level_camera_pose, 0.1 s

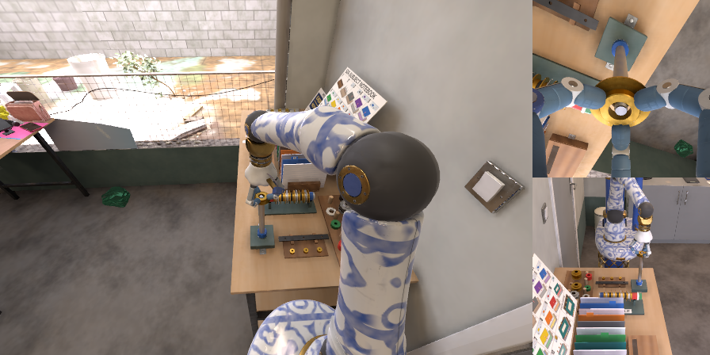R -16 503 449, -1 100 0, -100 -1 2, 30, tips 0 -24 132, 19 10 130, -20 11 131. Base. Camera 735, 0 68 74, 100 0 0
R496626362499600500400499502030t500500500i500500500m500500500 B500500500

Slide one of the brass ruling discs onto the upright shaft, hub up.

R496627362499600500400499502015t500507496i493494495m508493495
